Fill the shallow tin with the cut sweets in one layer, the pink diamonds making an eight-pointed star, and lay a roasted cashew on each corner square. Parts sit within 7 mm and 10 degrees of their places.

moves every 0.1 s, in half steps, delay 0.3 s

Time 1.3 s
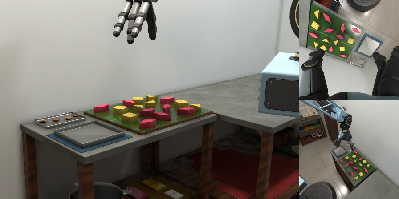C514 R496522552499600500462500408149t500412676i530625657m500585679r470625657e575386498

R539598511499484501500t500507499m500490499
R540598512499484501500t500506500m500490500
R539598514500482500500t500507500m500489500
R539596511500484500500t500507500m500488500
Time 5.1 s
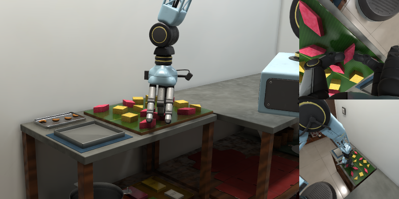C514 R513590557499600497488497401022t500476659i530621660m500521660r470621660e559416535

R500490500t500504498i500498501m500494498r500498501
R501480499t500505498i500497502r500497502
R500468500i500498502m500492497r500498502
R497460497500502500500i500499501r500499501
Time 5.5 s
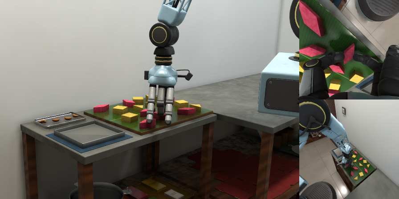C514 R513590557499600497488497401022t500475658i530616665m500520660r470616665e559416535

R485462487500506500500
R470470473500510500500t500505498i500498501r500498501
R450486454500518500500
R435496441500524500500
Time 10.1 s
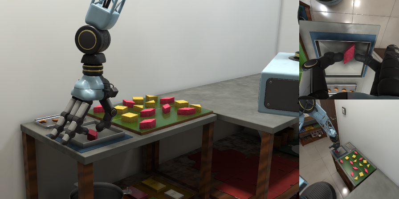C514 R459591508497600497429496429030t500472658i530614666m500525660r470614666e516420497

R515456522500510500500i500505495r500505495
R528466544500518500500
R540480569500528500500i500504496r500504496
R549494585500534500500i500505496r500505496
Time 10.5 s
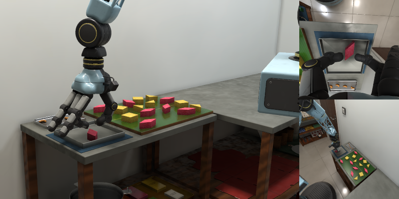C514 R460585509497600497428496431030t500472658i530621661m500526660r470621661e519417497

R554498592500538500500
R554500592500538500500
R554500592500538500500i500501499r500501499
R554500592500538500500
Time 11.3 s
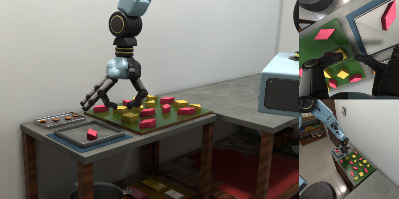C514 R481581545496600499403496475030t500472658i530625657m500526660r470625657e533413510

R554500592500538500500
R554500592501538499500
R555500591501538499500
R554500592500538500500
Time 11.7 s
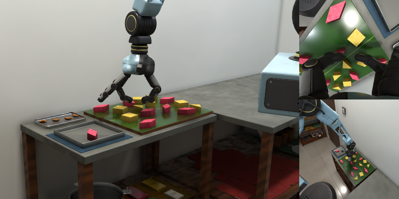C514 R492581565496600500400496503030t500472658i530625657m500526660r470625657e538414518

R552500591500538500500
R554500592500536500500
R552500591500536500500
R555500591503530500500
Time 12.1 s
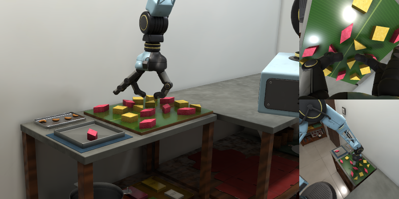C514 R504581586497600501405497532030t500472658i530625657m500526660r470625657e542417526

R552502588503522500500
R545506576500512500500
R532516554500504500500
R517518532
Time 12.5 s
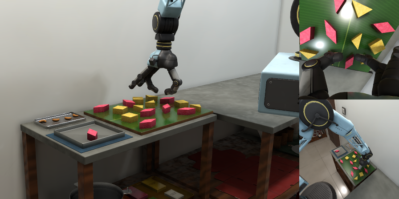C514 R516582606497600502416497554030t500472658i530625657m500526660r470625657e546423534

hold
hold
hold
R500500500
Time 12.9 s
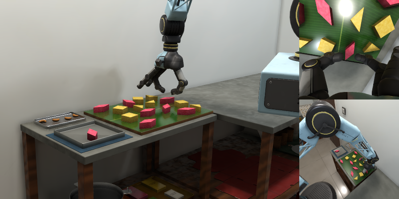C514 R522584616497600501418497558030t500472658i530625657m500526660r470625657e550428542

R499506501
R496518502
R496526502
R497526500
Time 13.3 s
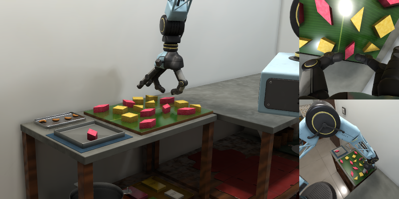C514 R522584616497600502418497557030t500472658i530625657m500526660r470625657e550428542

R499518501
hold
hold
R501500499
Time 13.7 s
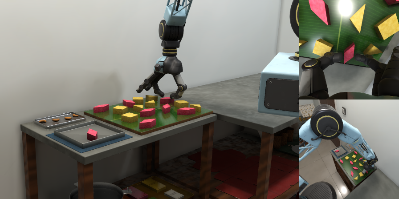C514 R521590616497600502418497557030t500472658i530625657m500526660r470625657e549432543

hold
Rt500504500m500496500
Rt500505500m500494500
Rt500505500
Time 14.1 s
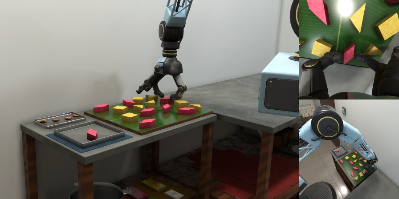C514 R521590616497600502418497557030t500472658i530625657m500526660r470625657e549432544

Rt500504500m500494500
Rt500499499m500498499
Rt500500498i500498502m500496497r500498502
Rt500501498i500494505m500495497r500494505
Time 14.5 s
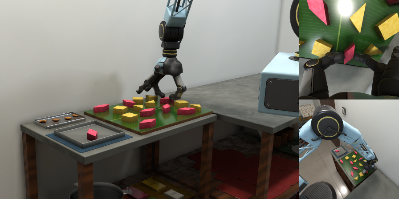C514 R521590616497600502418497557022t500476658i530625657m500521661r470625657e549432544

Rt500503499i500493506m500495498r500493506
R500496500t500504499i500493506m500495498r500493506
R500488500i500492506m500494498r500492506
R500476500t500505498i500492506m500493497r500492506
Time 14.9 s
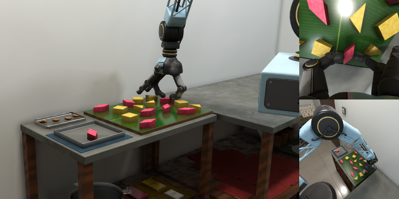C514 R521590616497600502418497557022t500475658i530622660m500520660r470621660e549432544

R500462500t500506498i500493505m500492497r500493505
R494456492i500492505r500492505
R488460478
R477472457500494500500i500494504r500494504
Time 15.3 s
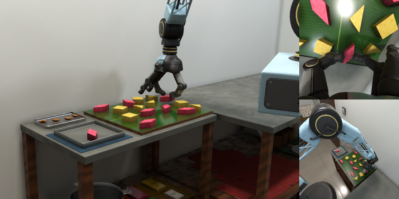C514 R521587616497600502418497557021t500475658i530613667m500520660r470613667e549431543

R466488434500486500500i500493504m500491496r500494504
R457498420500472500500e480474463
R452500413499456499500t500505497i500497501r500498501
R452500413499446499500i500498501
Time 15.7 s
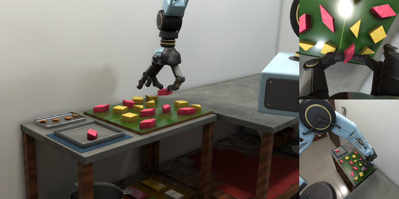C514 R518579610497600502416496555021t500476658i530606671m500520661r470606671e549424537

R453500412500442500500i500497501
R452500413500442500500i500496502r500499500
R451500412499442499500
R451500415497442500500i500497501r500497501
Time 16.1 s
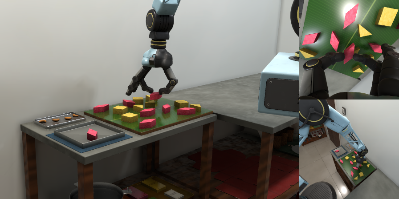C514 R507579591497600501403496524021t500476658i530601674m500520661r470602673e546418530

R453498414497440500500r500496502
R452498413500440500500
R451500412500442500500i500499500r500496502
R452500413497442500500
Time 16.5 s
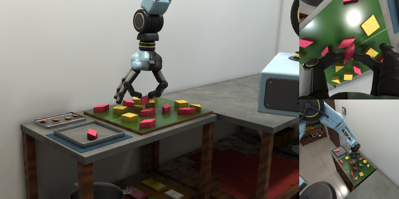C514 R497579572497600499402497479021t500476658i530596676m500520661r470600674e545415525

R453500414497442500500
R452500413500442500500
R451500412500442500500
R449500413499442501500
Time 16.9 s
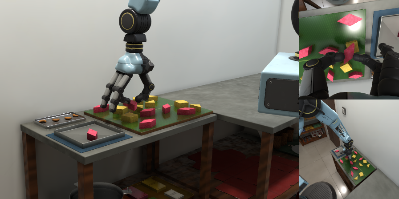C514 R486579553497600498422496438021t500476658i530594676m500520661r470596676e542413520

R451500415499442501500
R454502414500444500500
R455508416500444500500
R461516430499452499500e465516482
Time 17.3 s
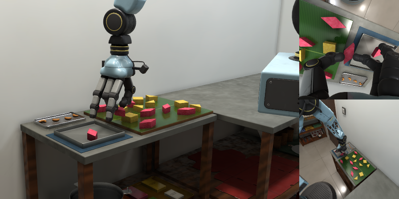C514 R475579533498600497456496410021t500476658i530594676m500520661r470596676e537412515

R471522449497466500500
R483518468499480501500
R494508489
hold
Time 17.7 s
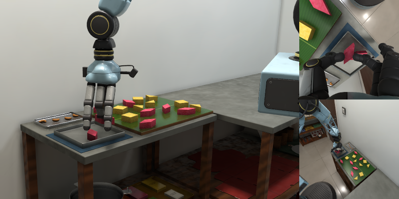C514 R466582517500600496493497400021t500476658i530594676m500520661r470596676e530415510

hold
R501500501500500500500i500506497r500506497
hold
hold
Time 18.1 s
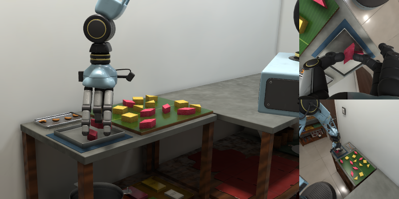C514 R465584514500600496499496400021t500476658i530594676m500520661r470596676e528417510

Ri500506497r500506497
Ri500506497r500506497
Rr500506497
Ri500506497r500505497
Ri500505497r500505496
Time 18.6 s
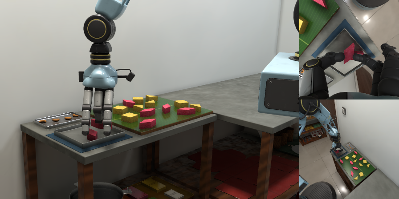C514 R465584514500600496499496400021t500476658i530600673m500520661r470602673e528416510

hold
hold
R500506500
R500512500
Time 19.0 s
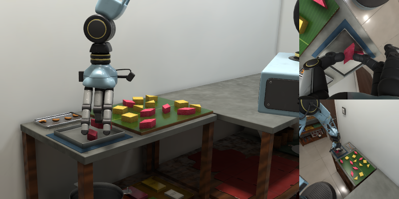C514 R465584514500600496499496400021t500476658i530608669m500520661r470609669e528416510

R500514500
R500510500
R499508499
R499510499
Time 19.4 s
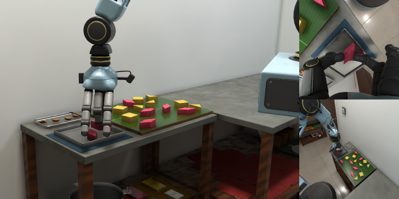C514 R465585514500600496499496400021t500476658i530609668m500520661r470611667e527417510

R500512500
R500514500
R499516499
R500514497
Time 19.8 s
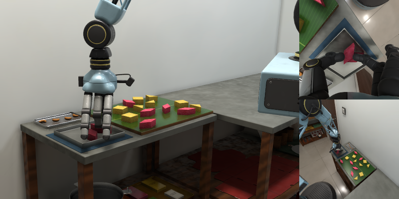C514 R465588514500600496499496400021t500476658i530609668m500520661r470611667e525419511

R500508497
hold
hold
hold
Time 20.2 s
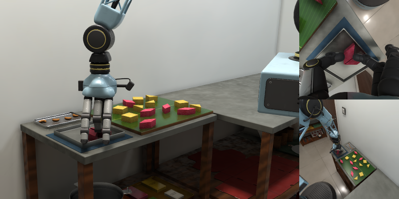C514 R465591514500600496499496400021t500476658i530609668m500520661r470611667e524421511

Rt500503498i500503498m500495498r500503498
Rt500501500i500501500m500499500r500501500
Rt500499500i500499500m500501500r500499500
Ri500498501r500498501
Rt500498500m500502500
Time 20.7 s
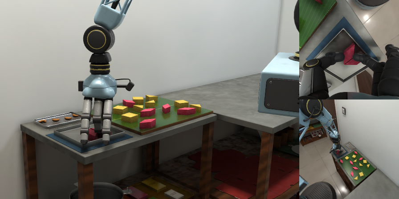C514 R465591514500600496499496400021t500476658i530610668m500520661r470612666e523421511

Rt500496500i500505497m500504500r500505497
Rt500497500i500510494m500505500r500509494
Ri500512491r500510493
Ri500510492r500508494
Rr500505495
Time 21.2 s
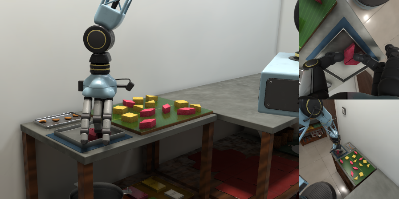C514 R465591514500600496499496400025t500474658i530610668m500522661r470612667e523421511

R500492500r500503497
R500476500m500500499r500502498
R509462505500498500500t500501500r500503497
R523456513500494500500
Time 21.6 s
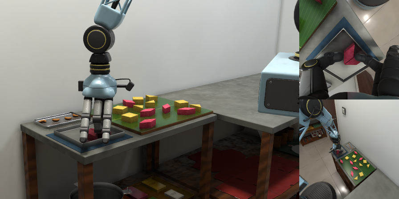C514 R465591514500600496499496400030t500472658i530619662m500526661r470623659e523421511

R547464526500488500500r500505496
R570480539500480500500
R584494547500476500500
R592500551499476499500r500501499
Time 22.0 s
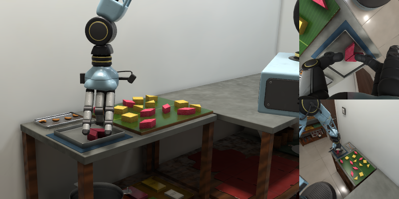C514 R467584515500600497501497400030t500472658i530619662m500526660r470621661e529416511

R593500552499476499500
R592502551499476499500
R577508543500480500500
R554516530501486499500
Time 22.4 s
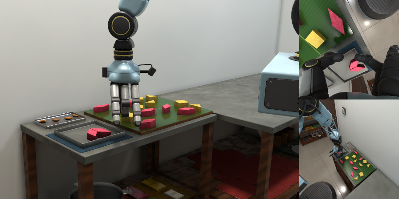C514 R484581525500600497518497402030t500473658i530619662m500526660r470625656e541411518

R531516517501492499500
R512510508
hold
hold
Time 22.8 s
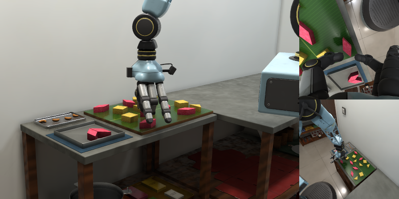C514 R500583534500600497533497406030t500473658i530619662m500526660r470625657e552410525

hold
R499512501
R494522503499500501500
R494526503
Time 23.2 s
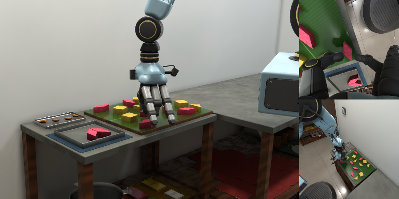C514 R502584535501600497534497406030t500473658i530619662m500526660r470625657e552411526

R499522501
hold
R500504500
hold
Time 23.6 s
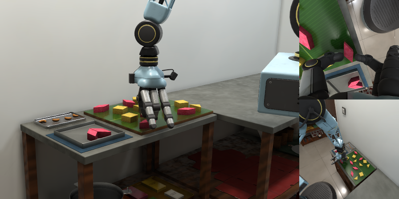C514 R501588536500600496534496406030t500473658i530619662m500526660r470625657e550414528

hold
Rt500502500i500506495m500499500
Rt500505500m500495500
hold
Rt500504500m500495500
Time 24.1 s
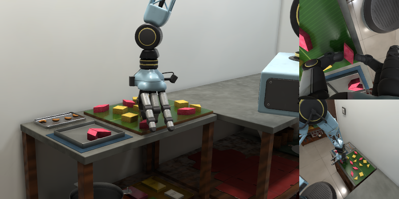C514 R501590535500600496534497406030t500473658i530619662m500526660r470625657e549415528

Rt500503500m500495500
Rt500499499m500498499
Rt500501498i500498501m500495498r500496503
Ri500495504r500493506
R500498500t500503499i500494505m500494498r500493506
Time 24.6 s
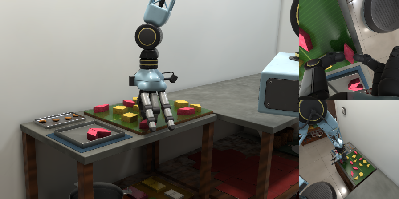C514 R501590535500600497534497406022t500477658i530624658m500522660r470625657e549415528

R500492500t500504498i500495504r500492506
R500484500t500505498i500497503m500493497r500492506
R500470500t500506498i500497502m500492497r500492506
R497460497i500497502m500492496r500492505
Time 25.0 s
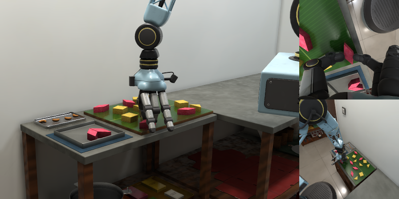C514 R501590535500600496534497406022t500476658i530616664m500521660r470619662e549415528

R484460491500496500500i500495503r500492505
R465468482500492500500i500494504r500492505
R438482468500486500500i500494504r500492505
R416494456500480497500i500494503r500493504
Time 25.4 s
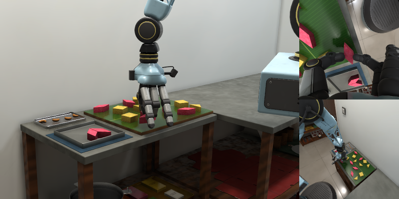C514 R501584535500600497534497406021t500476658i530612668m500521660r470610668e553411526

R403500449500476497500
R401500448500476500500
R401500448500476503500i500496502
R401502448500476500500i500494503r500498500
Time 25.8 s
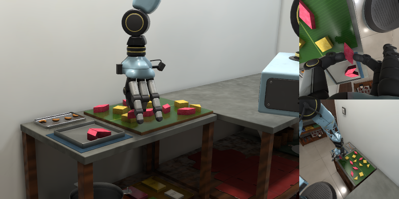C514 R489579529501600497544497410021t500476658i530605672m500521660r470601674e548411523

R403506449500476500500e438534479
R409512452500478500500e440538480
R432518462501482501500i500497501r500498501
R454522477501488501500
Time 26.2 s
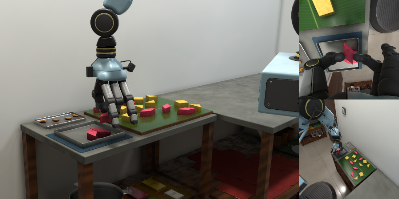C514 R467579517502600497559496420021t500476658i530600674m500521660r470598675e536418520

R478514488
hold
R501500499
hold
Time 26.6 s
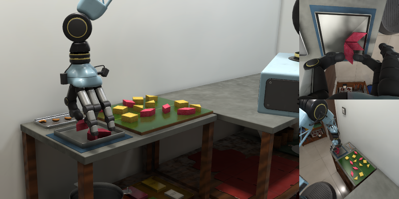C514 R451583509503600498570496428021t500476658i530595676m500521660r470596676e525425517

R500502500499500501500
R501506501
R503510503
R501512501
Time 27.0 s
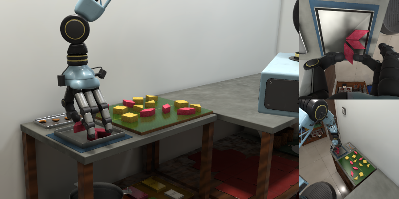C514 R450584508503600498570497429021t500476658i530594676m500521660r470595676e524426517

R501510499
R501510499
R500510500
R500512500
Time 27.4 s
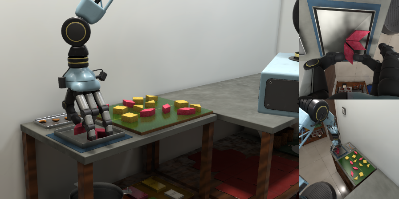C514 R451586509502600497570496429021t500476658i530594676m500521660r470595676e523427518

R501514501
R503516500
R501514499
R501508499
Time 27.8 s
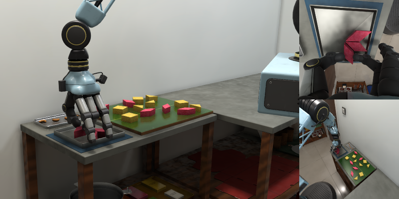C514 R451588508502600497570497429021t500476658i530594676m500521660r470595676e522428518

hold
hold
Rt500503499m500496498
Rt500500499m500499500
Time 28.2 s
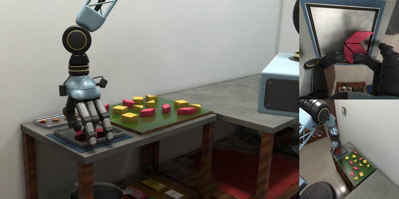C514 R451591508502600497570496429021t500476658i530594676m500521660r470595676e521430518

Rt500499500m500501500
hold
Rt500498500m500502500
Rt500496500i500512494m500504500r500512494
Rt500497500i500517491r500519489
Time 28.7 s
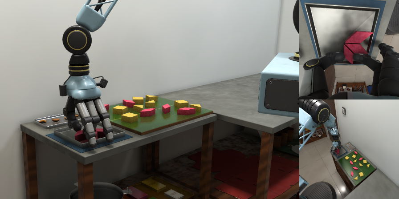C514 R451591508502600497570497429022t500476658i530594676m500521661r470595676e521430518

Ri500520488r500520488
Ri500516489r500516489
Ri500514489r500513490
R500490500i500510492r500509493
R501474499r500506495
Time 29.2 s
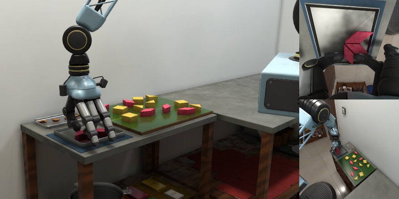C514 R451591508502600497570497429028t500473658i530609669m500525661r470610668e521430518

R509462505i500503497
R521458516
R540464531i500501499
R563480547500502500500
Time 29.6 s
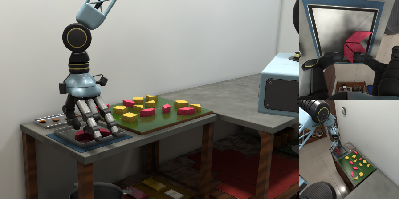C514 R451588508502600497570497429029t500472658i530623658m500525661r470624658e522428518

R575492557
R581500563499502499500
R584500563
R584500563500502500500
